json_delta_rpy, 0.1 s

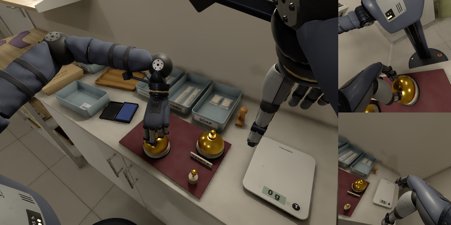R 501 -246 1205, 0 0 -100, 100 0 0, 96, tips 15 -12 123, 21 106 124, 4 106 125, -13 107 122, -28 104 102. L 458 27 947, 0 0 -100, 82 58 0, 35, tips 16 -22 125, 24 -72 126, 6 -72 125, -10 -40 66, -21 -39 59. Camera 265 -272 1409, 46 52 -72, 71 -70 -5

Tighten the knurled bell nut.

{"left": {"position": {"x": 0.4, "y": -0.1, "z": 0.0}, "rotation": {"roll": 0.2, "pitch": 0.0, "yaw": 0.2}}}
